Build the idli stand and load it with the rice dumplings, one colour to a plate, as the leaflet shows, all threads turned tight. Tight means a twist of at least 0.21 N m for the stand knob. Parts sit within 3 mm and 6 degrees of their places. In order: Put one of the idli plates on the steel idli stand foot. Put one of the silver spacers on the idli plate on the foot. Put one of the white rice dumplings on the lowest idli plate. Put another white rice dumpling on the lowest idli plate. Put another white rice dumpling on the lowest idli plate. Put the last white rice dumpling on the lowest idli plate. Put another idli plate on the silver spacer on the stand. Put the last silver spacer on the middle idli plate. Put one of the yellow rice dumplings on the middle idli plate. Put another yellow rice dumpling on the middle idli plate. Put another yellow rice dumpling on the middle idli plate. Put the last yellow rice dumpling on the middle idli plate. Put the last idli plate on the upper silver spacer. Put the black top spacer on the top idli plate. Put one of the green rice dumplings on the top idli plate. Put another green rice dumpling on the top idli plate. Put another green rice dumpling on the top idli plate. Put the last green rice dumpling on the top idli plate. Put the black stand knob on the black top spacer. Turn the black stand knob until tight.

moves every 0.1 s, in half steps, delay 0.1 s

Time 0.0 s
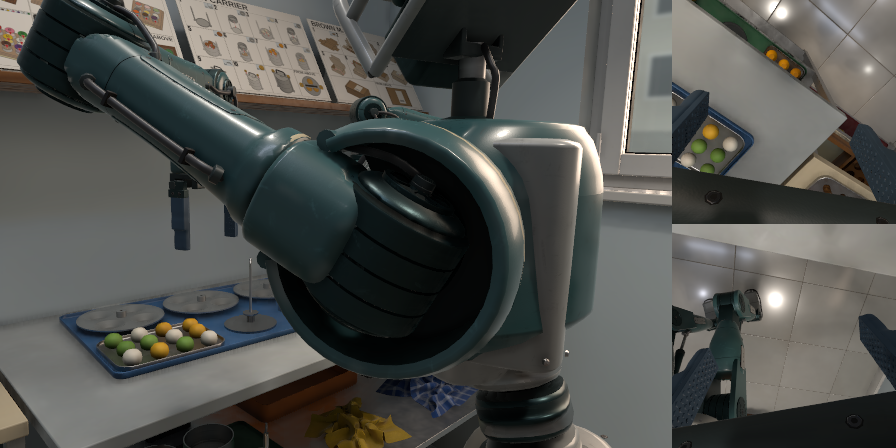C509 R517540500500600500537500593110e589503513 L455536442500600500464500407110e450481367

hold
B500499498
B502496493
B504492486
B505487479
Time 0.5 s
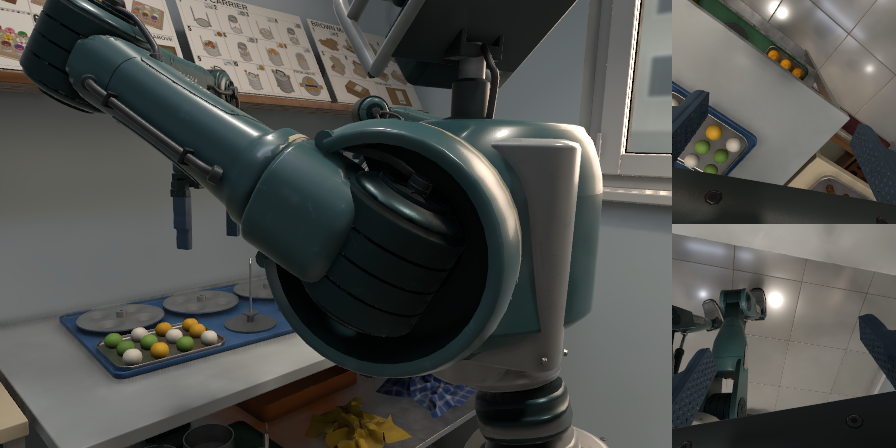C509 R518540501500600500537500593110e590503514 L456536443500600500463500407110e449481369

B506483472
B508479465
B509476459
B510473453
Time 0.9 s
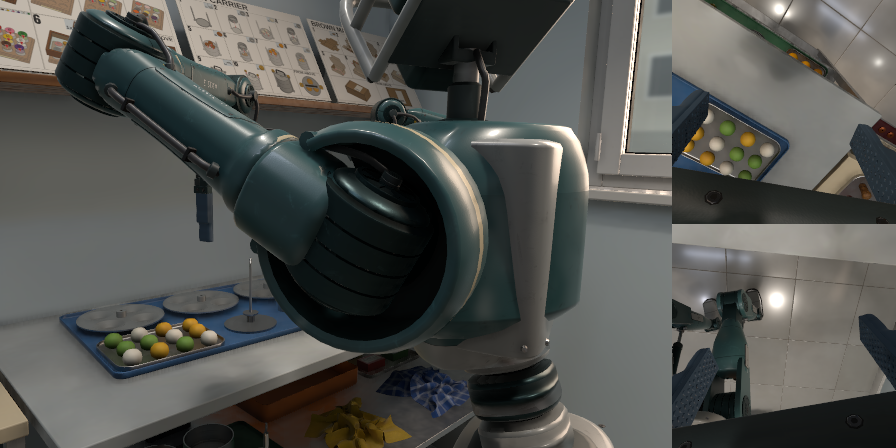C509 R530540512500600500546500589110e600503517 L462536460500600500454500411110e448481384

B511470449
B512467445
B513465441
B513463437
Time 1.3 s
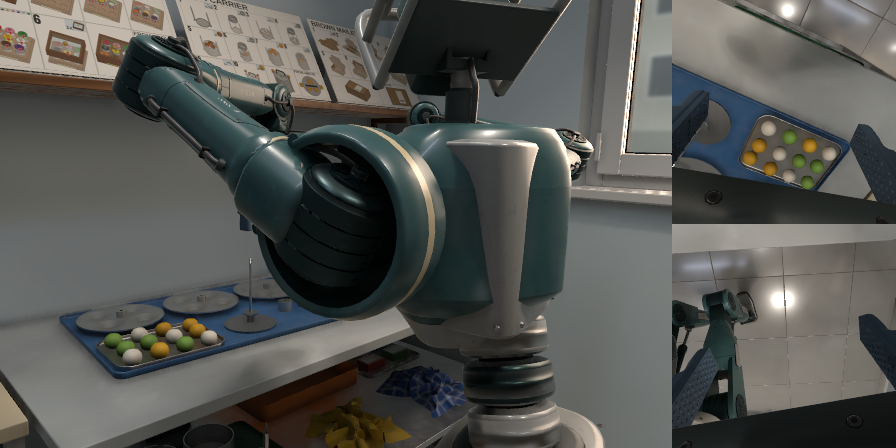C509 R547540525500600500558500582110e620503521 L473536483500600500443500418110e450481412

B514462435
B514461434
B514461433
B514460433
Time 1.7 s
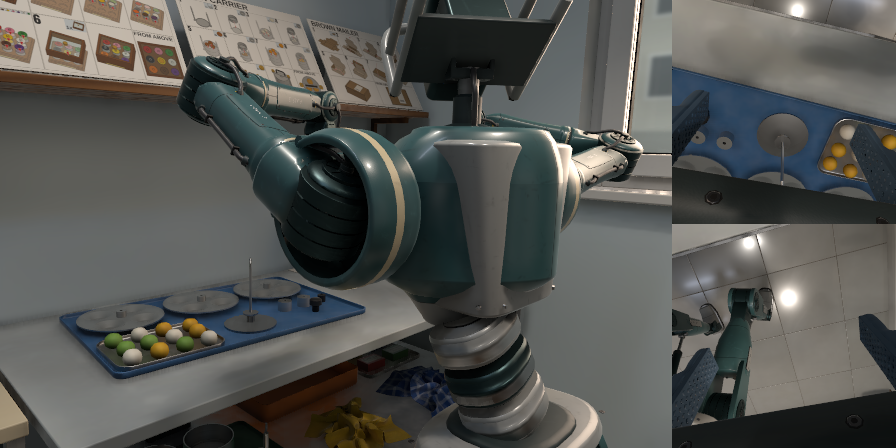C509 R578540541500600500574500567110e645503521 L497536516500600500426500432110e457481447

B514461434
B513462436
B513464439
B512465442
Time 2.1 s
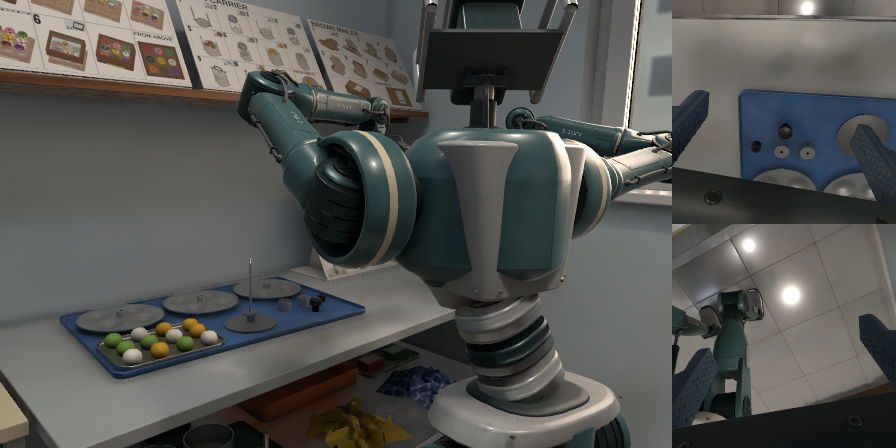C509 R609540549500600500586500552110e671503516 L524536540500600500415500448110e472481481

B512468445
B511471450
B510474455
B509477461
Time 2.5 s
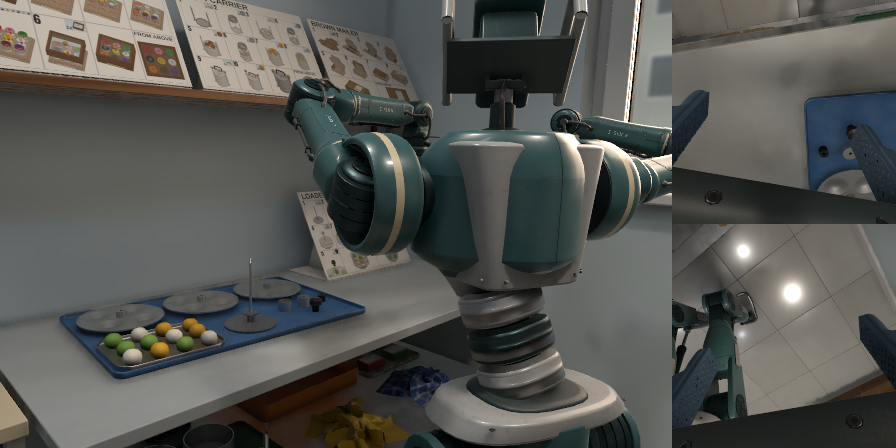C509 R635540551500600500593500537110e691503509 L550536556500600500407500462110e489481507

B507480467
B506484473
B505489480
B503493488
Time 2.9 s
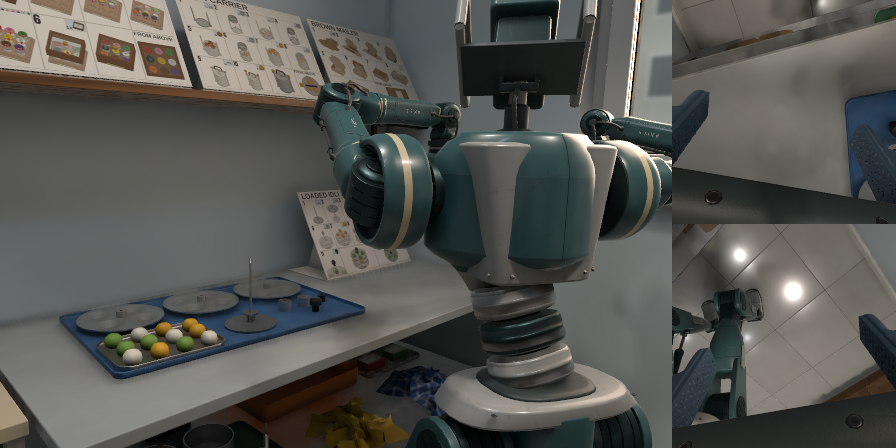C509 R650540550500600500596500528110e704503502 L566536563500600500404500471110e502481521

B501497495
hold
hold
hold
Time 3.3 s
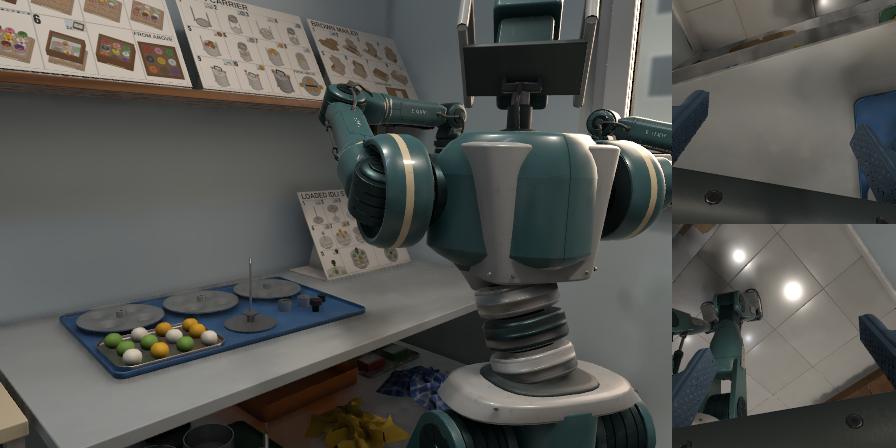C509 R652540550500600500596500527110e706503500 L568536564500600500404500472110e505481524

hold
hold
hold
L475506493496476499500
L445512487492448497500
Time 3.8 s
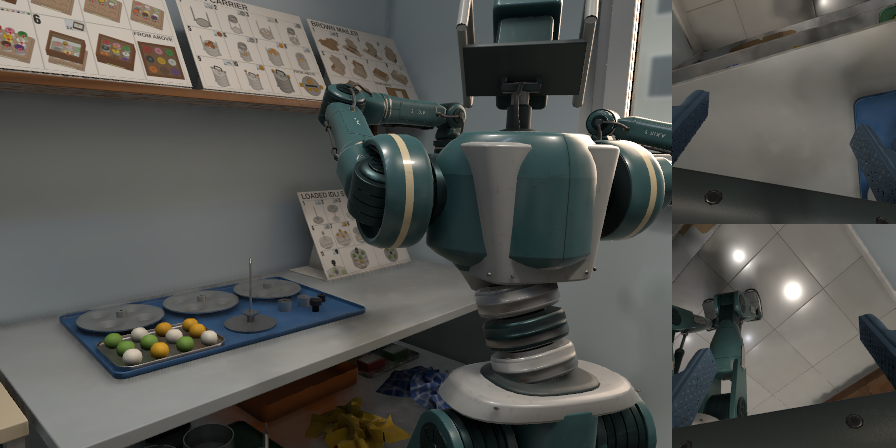C509 R652540550500600500596500527110e706503501 L568536564500600500404500471110e505481524

L422516481491428495500
L412518476491416493500e412494462
L408518476491410491500e410494451
L410518478491412489500e410500446
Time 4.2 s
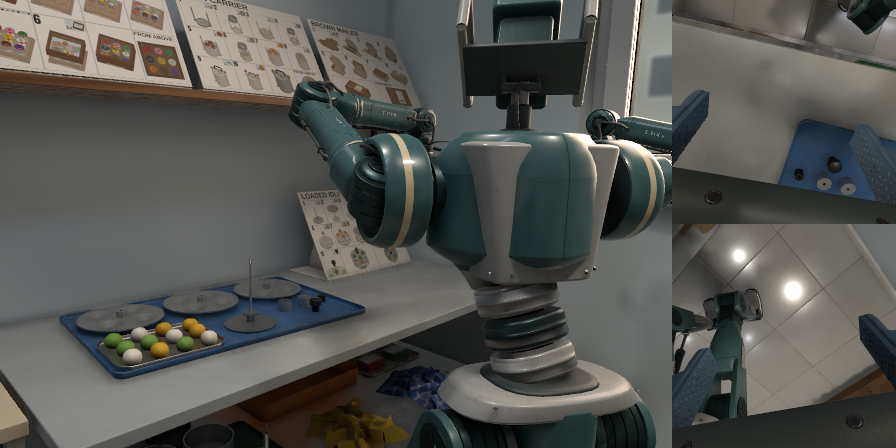C509 R652540550500600500596500527110e706503500 L551539560506600495434501424110e490480518

L412518480493412489500e413504440
L414518480496414487500e418506432
L414518482498416488500e421508425
L415516485500418488500e430510422
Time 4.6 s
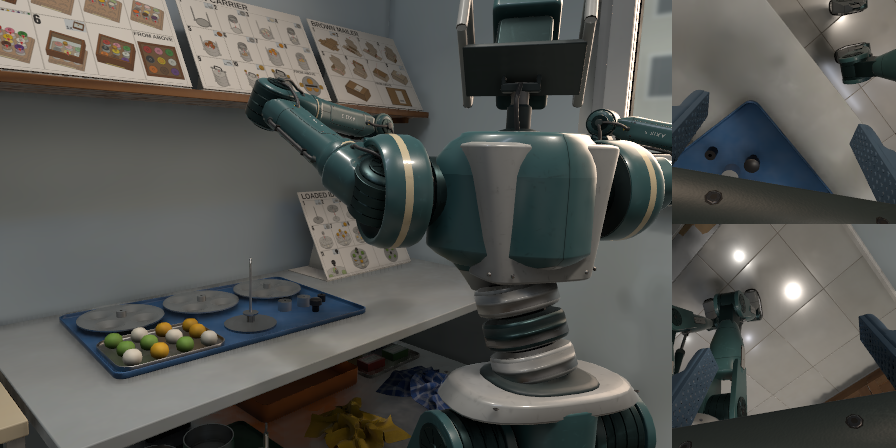C509 R652540550500600500596500527110e706503501 L532543555518598500494501400110e472481505

L415516487502418488500e438512421
L417516485501420490500e443516418
L417516487503422490500e450518419
L419516487505424491500e456524419
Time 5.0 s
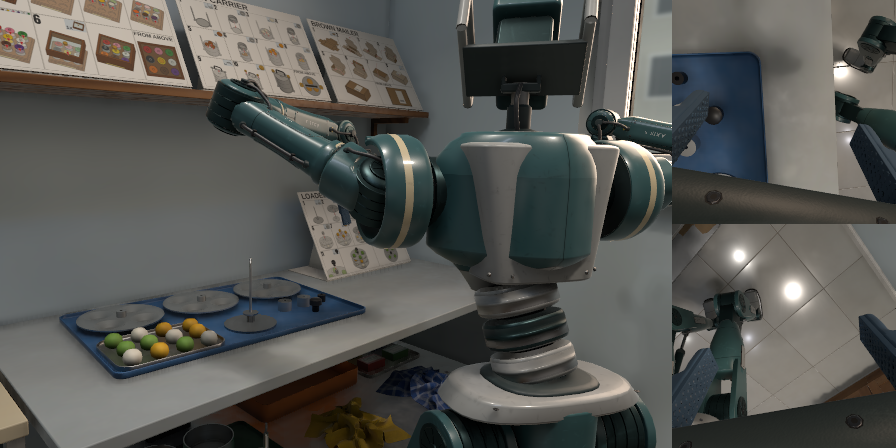C509 R652540550500600500596500527110e706503501 L514547552523596514552500414110e457484488

L419516487507426493500e458540424
L421514489509426495500e461554430
L419514489509428495500e468554435
L419514489508428497500e476548440
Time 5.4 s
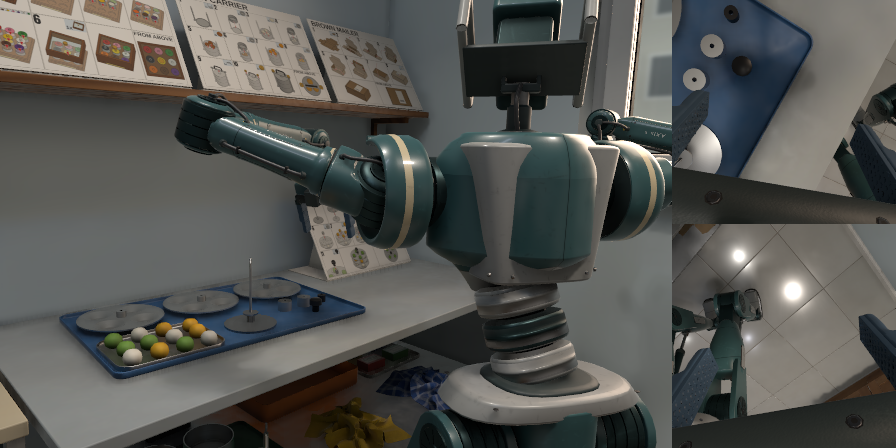C509 R652540550500600500596500527110e706503501 L496550549516594531589500455110e448492471

L419514487508430499500e481548445
L421514487510432499500
L421514485510432501500
L423514486510432501500
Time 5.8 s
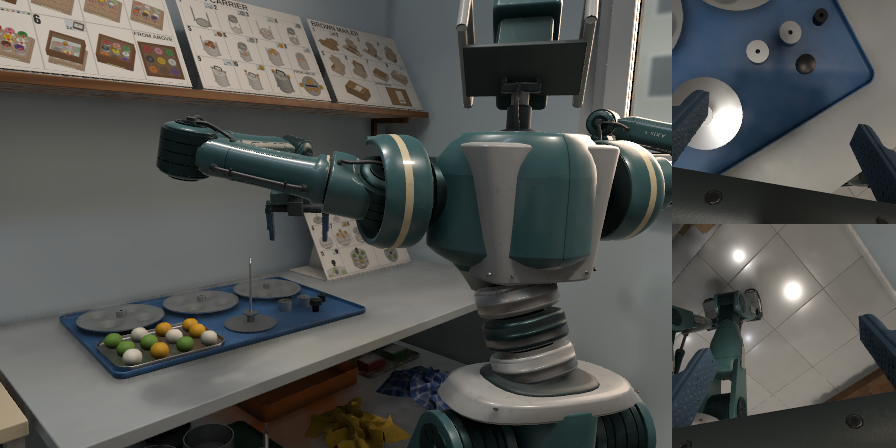C509 R652540550500600500596500527110e706503501 L479553546498591542600500505110e444503459

L423514486510434503500
L425514484508438503500
L433512485505444505500
L445508489505454505500
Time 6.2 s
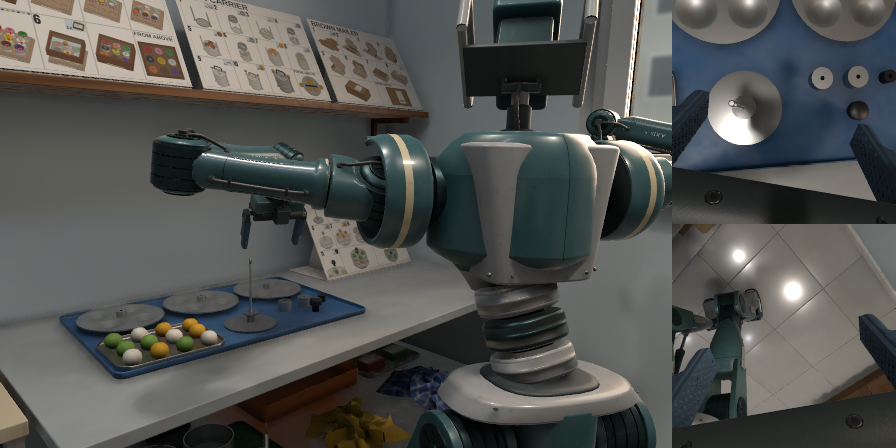C509 R652540550500600500596500527110e706503501 L463556543476588541586500550110e443508452

L471504494504474503500
L490502497
L500500498500498500500
L500500500
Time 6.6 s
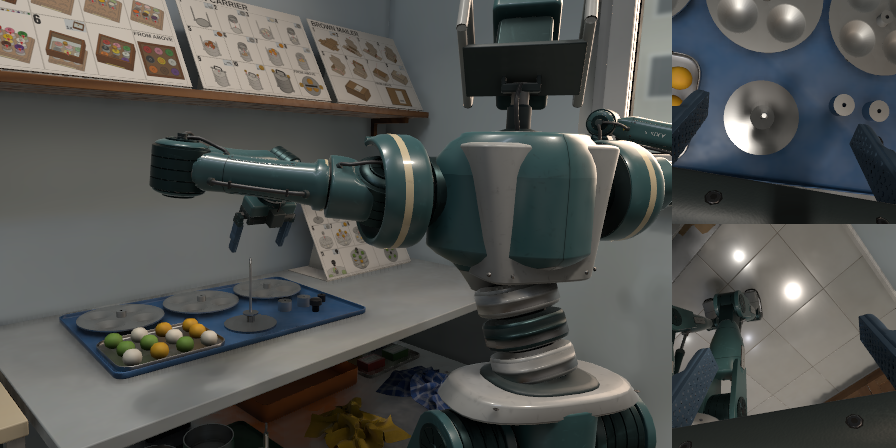C509 R652540550500600500596500527110e706503501 L457557541468587539577500564110e443509452

hold
L497504504500500500460
L477520519500500500460
L451540538500500500460
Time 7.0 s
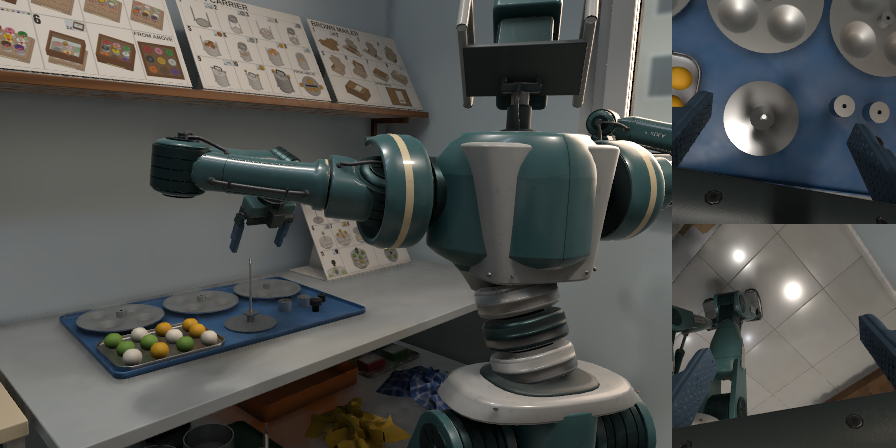C509 R652540550500600500596500527110e706503501 L457558542468587539577499564100e443509452

L428558555500502500460
L417568563500500500460e500506546
L410572569500500500464
L410572569
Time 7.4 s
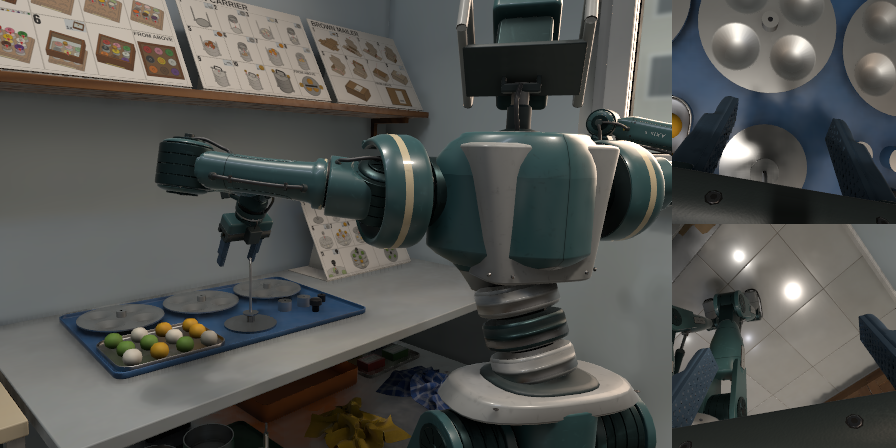C509 R652540550500600500596500527110e706503501 L441571554468587538577500564064e443509459

L410572569
L412570567
L425560559
L443544545502500502500
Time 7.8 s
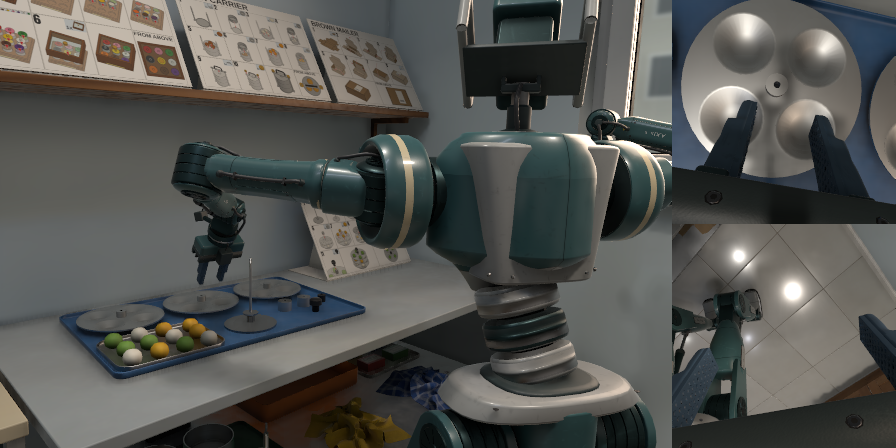C509 R652540550500600500596500527110e706503501 L424584566469587538577500564042e445512475

L469524524
L489506509
hold
hold
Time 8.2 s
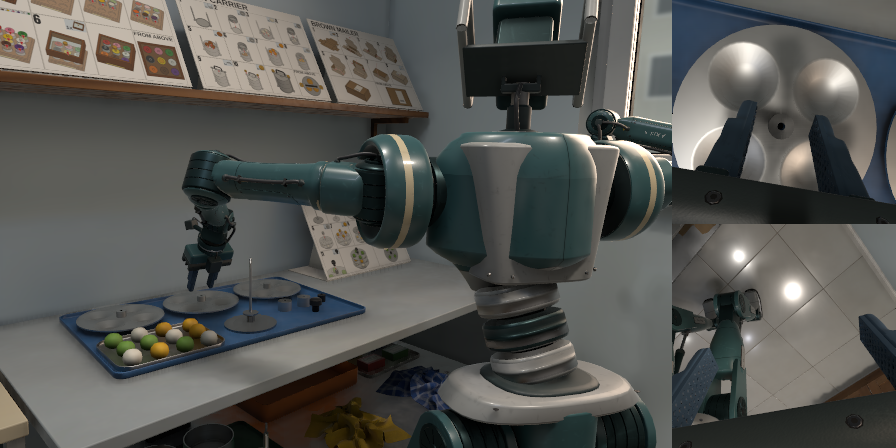C509 R652540550500600500596500527110e706503501 L416591572468587538577500564042e447515483

L500526500
L502546500
L502540500
L500516500
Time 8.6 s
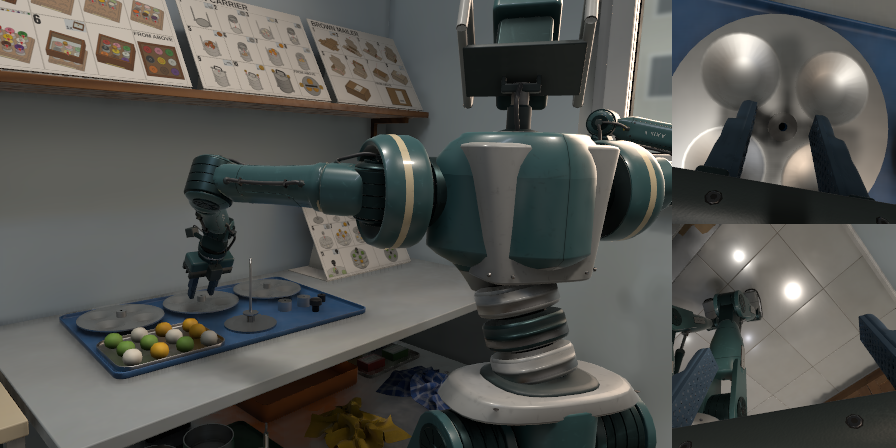C509 R652540550500600500596500527110e706503501 L416596572468587538577500564042e448517484

hold
L500500500
L500500500500500500460
L500500500500500500460
L500500500500500500460
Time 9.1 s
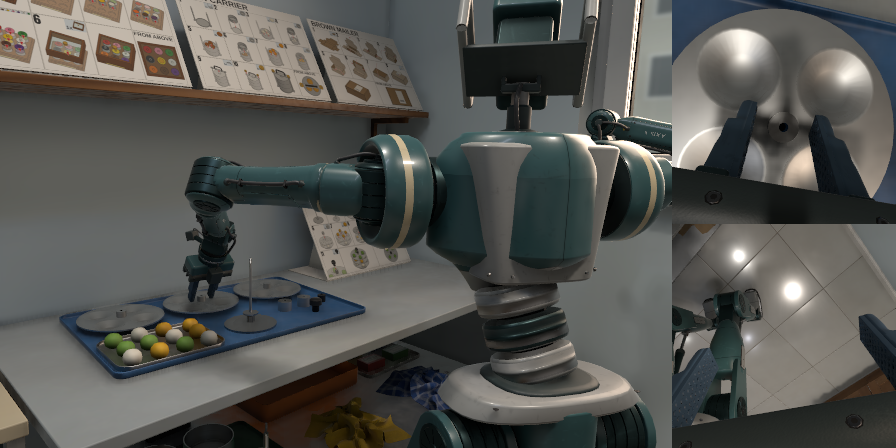C509 R652540550500600500596500527110e706503501 L416597572468587538577500564042e448518485

L500500500500500500467
hold
hold
L500496500
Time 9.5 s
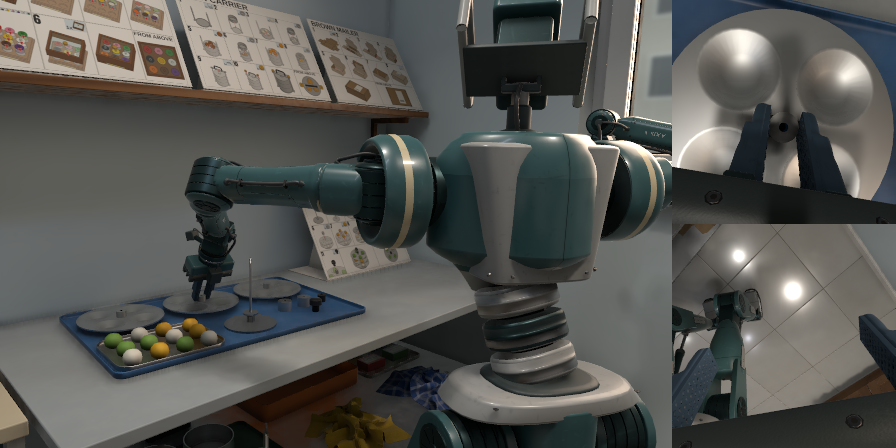C509 R652540550500600500596500527110e706503501 L416597572468587538577500564021e448518485

L500468500
L500434502e496468485
L500406500
L500392500
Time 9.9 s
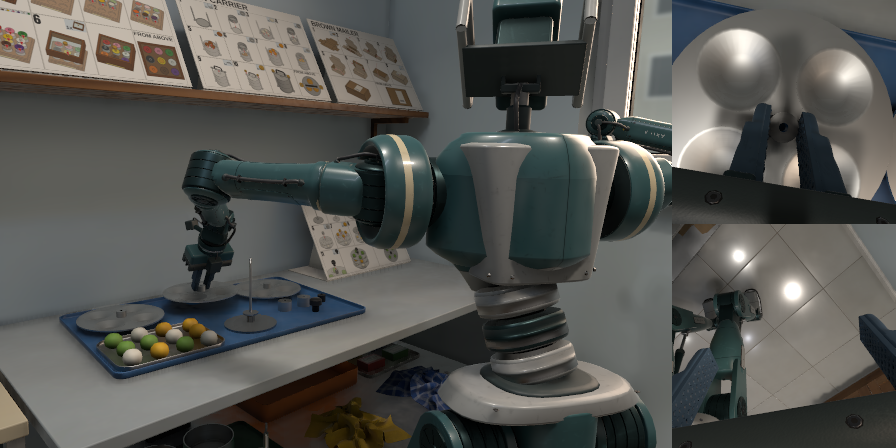C509 R652540550500600500596500527110e706503501 L416588572468586538577500564021e447515483

L500386500
L504388499
L519396482
L539412465
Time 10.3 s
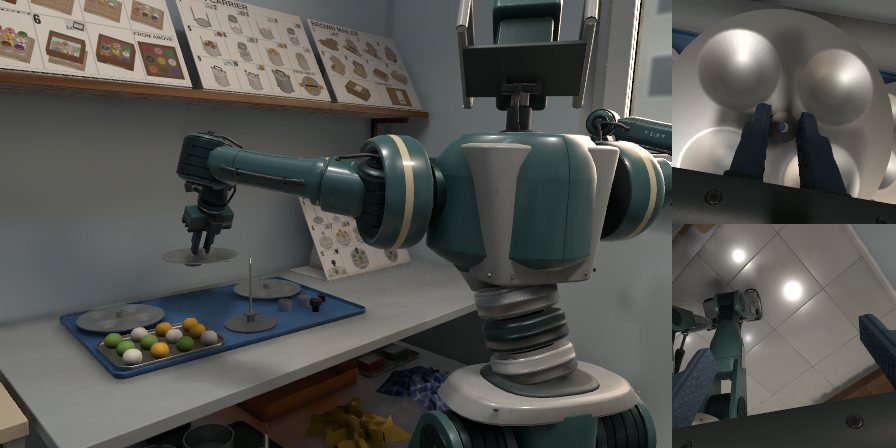C509 R652540550500600500596500527110e706503501 L416567572468587538577500564021e446507478

L560442444e488486436
L576472432e489498432
L585490425e491510432
L585496423498502500500
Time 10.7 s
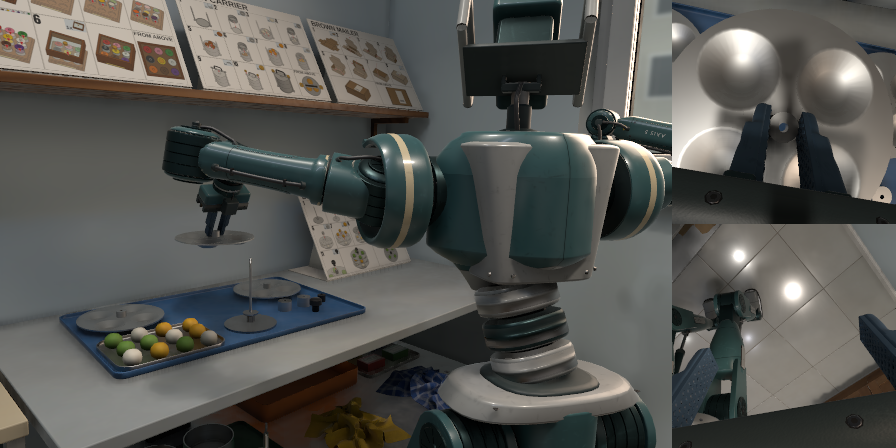C509 R652540550500600500596500527110e706503501 L431553559468586539577500564021e444504465

L585498423
L581500426
L566512442
L546520462
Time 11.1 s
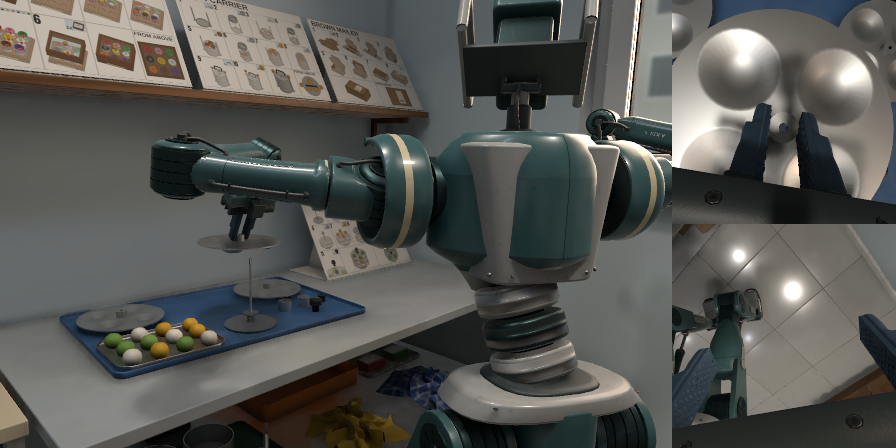C509 R652540550500600500596500527110e706503501 L446553545468586539577500563021e443509452

L525520479
L512510489
hold
hold
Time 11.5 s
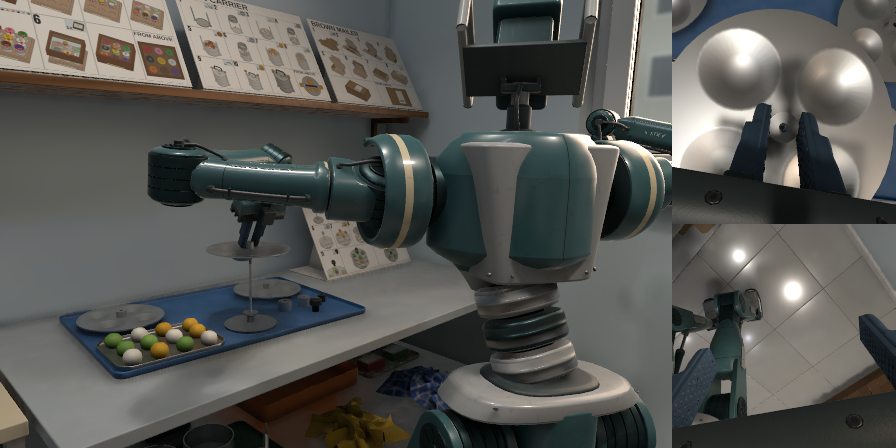C509 R652540550500600500596500527110e706503501 L453556540468587538577500564021e443512449

hold
L502514502497500496500
L502526502493500493500
L502526502
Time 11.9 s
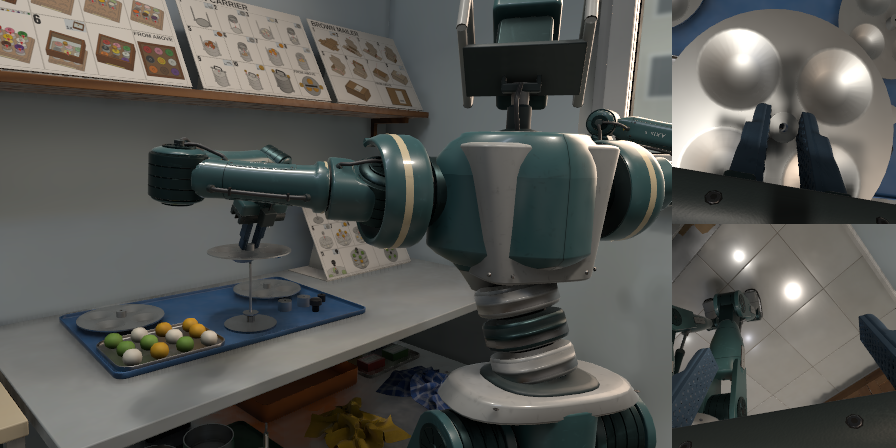C509 R652540550500600500596500527110e706503501 L453557540469587538577500564021e443512449

L502522502
L500520500
L500520500
L500522500
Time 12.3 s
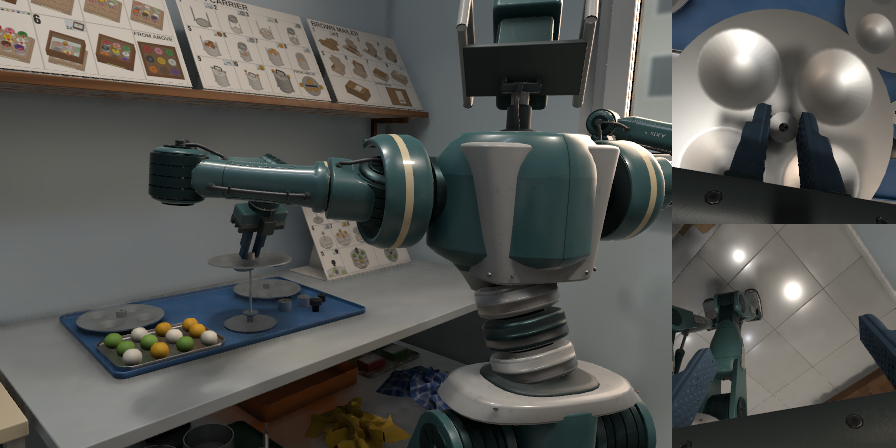C509 R652540550500600500596500527110e706503501 L453562540471589536577500564021e443512450

L500524500
L498514500
hold
hold
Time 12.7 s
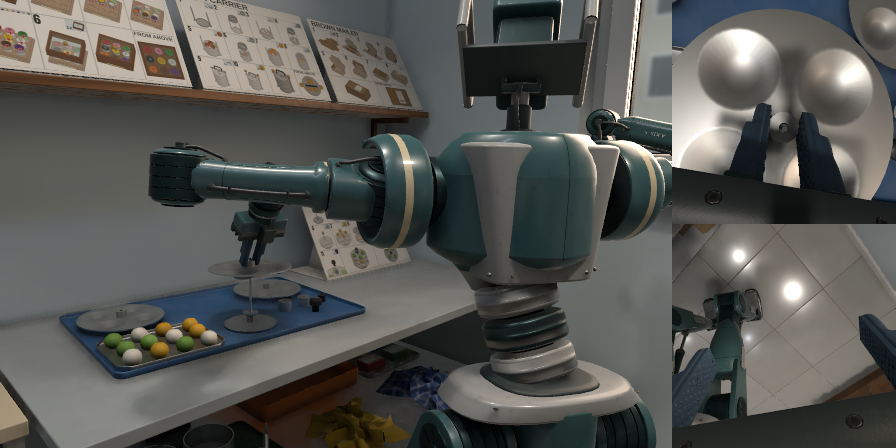C509 R652540550500600500596500527110e706503501 L453567540471589536577500563021e443513451

L500528500
L500558500502500502500
L500572500504500503500
L502574500504500503500
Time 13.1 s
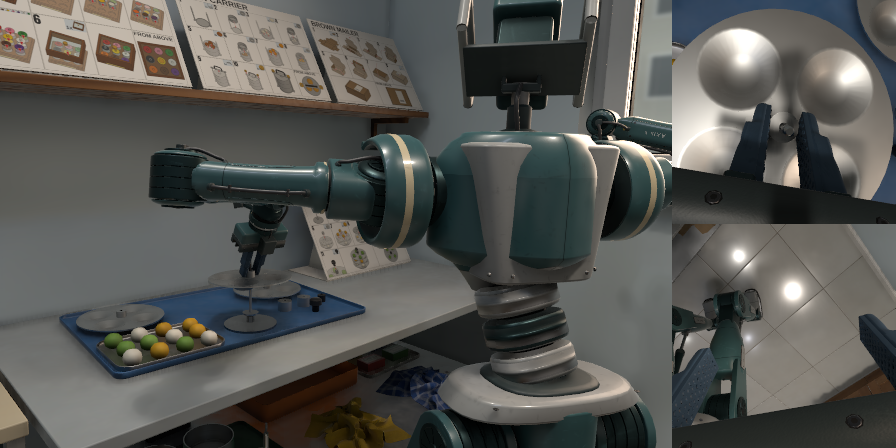C509 R652540550500600500596500527110e706503501 L453575540470588536577500564021e443513451

L502572498504500503500
L502568498
L502552498
L502534498500500500517
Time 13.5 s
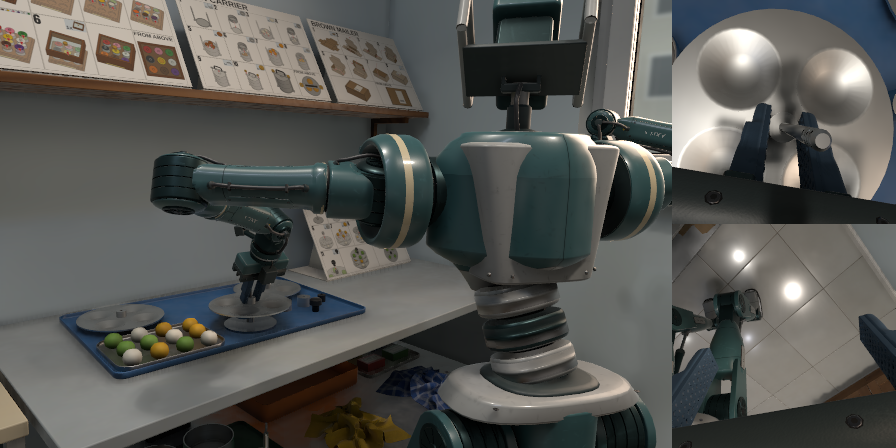C509 R652540550500600500596500527110e706503501 L453590540468587538577500564021e443516454

L502516498
hold
hold
L503496496
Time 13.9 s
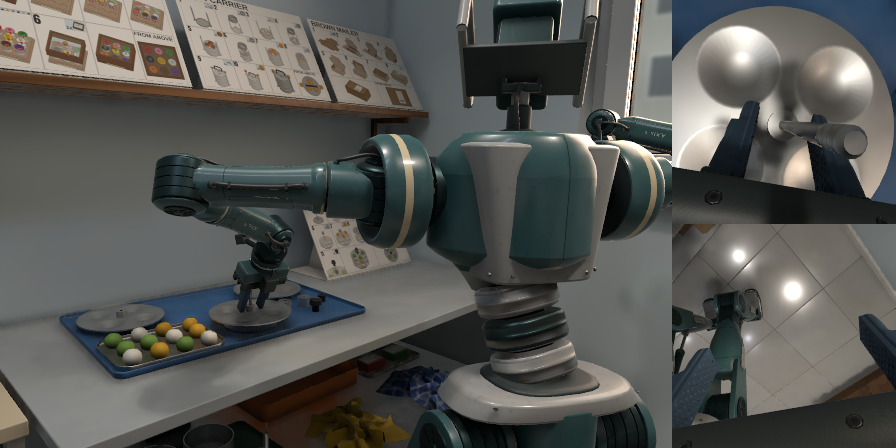C509 R652540550500600500596500527110e706503501 L453593540468587538577500564038e443516456

L522480485
L549464480500500500511
L573470512
L588488554
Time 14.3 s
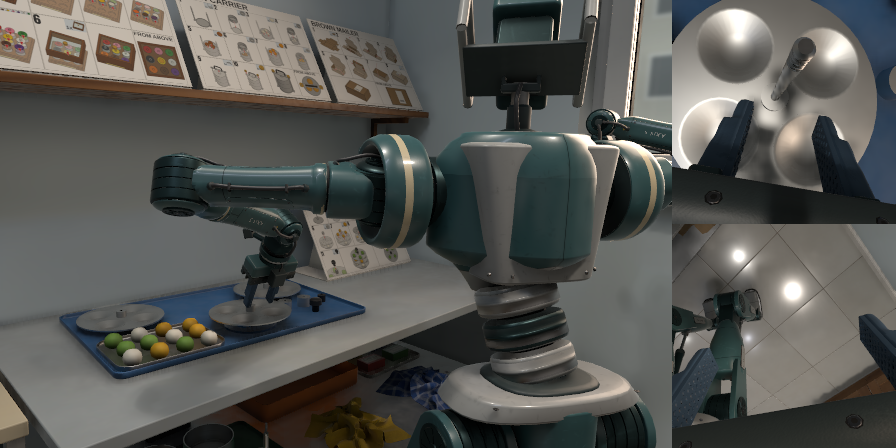C509 R652540550500600500596500527110e706503501 L460588538468587538577500564049e443516454

L581506590
L566514610
L549516618
L536514620
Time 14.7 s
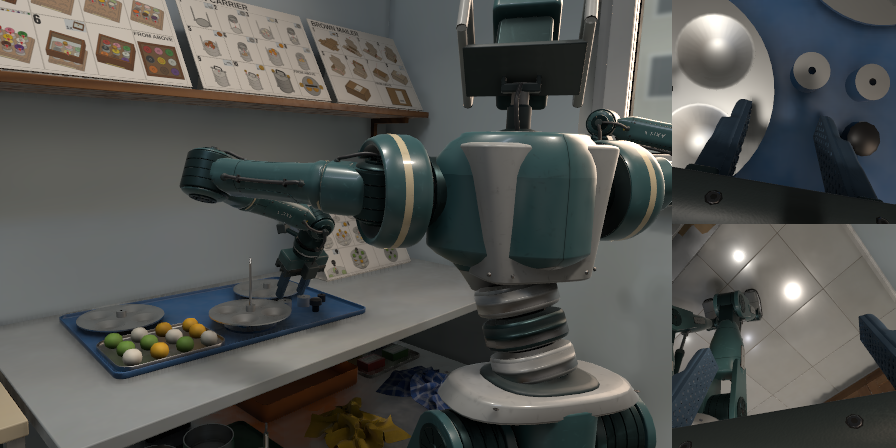C509 R652540550500600500596500527110e706503501 L476589558468587538577501564049e447514481

L524512604e547504587
L515508581e538500562
L504502545502500500500
L500500516
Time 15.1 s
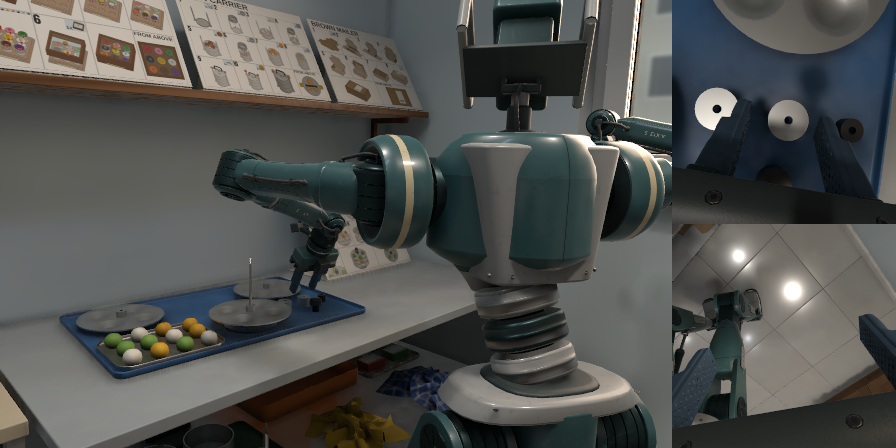C509 R652540550500600500596500527110e706503501 L481591576468587538577501564049e456515501

hold
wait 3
L498500500
hold
L498500500
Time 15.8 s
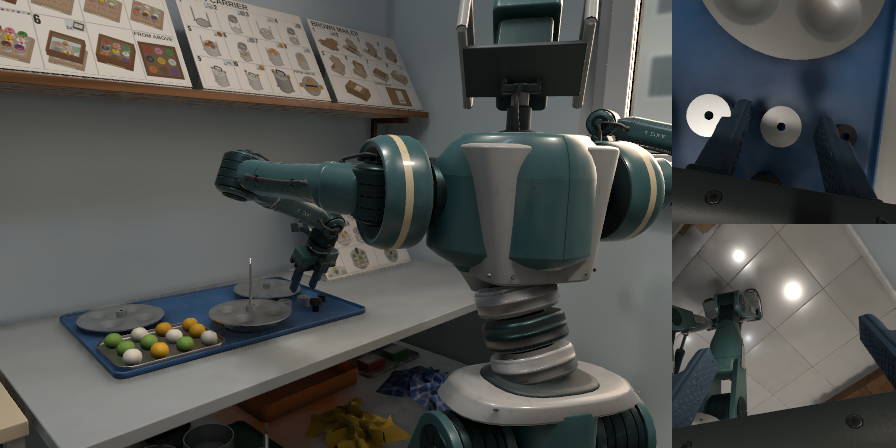C509 R652540550500600500596500527110e706503501 L481591578468587538577500564049e457515502

hold
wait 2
L500524500
L502546500
L502540500
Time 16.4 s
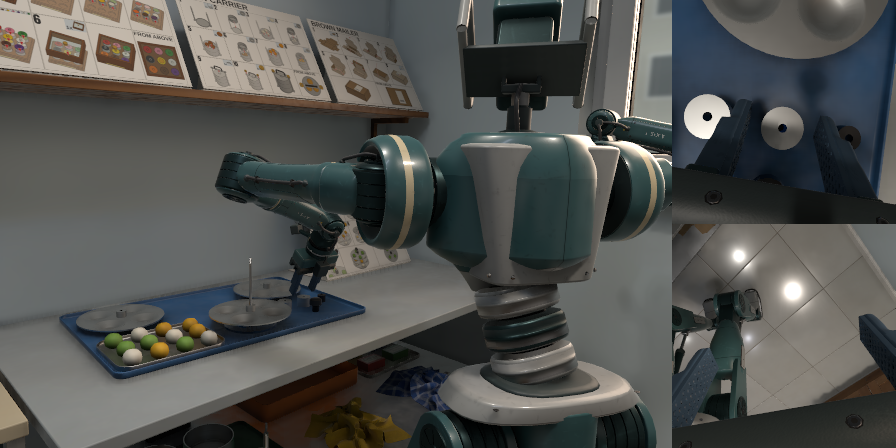C509 R652540550500600500596500527110e706503501 L481595578468587538577500564049e457516502

L502516502500500500460
L502502500500500498460
L500500498500500498460
L498500500500500500461
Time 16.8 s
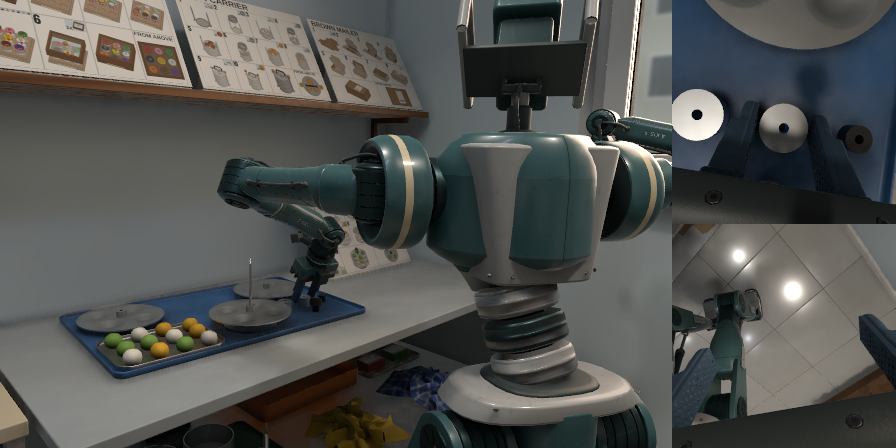C509 R652540550500600500596500527110e706503501 L481598579468587538577500564039e458519503

L500500500
hold
L500496500
L500470500
L500438500
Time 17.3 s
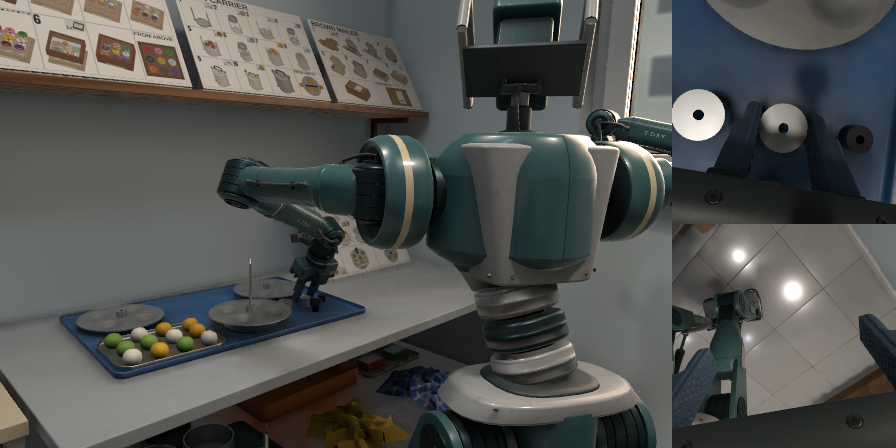C509 R652540550500600500596500527110e706503501 L481598579468587538577500564034e458519503

L500408500e492450485
Re500496498 L497394496
L484390482
L469400461
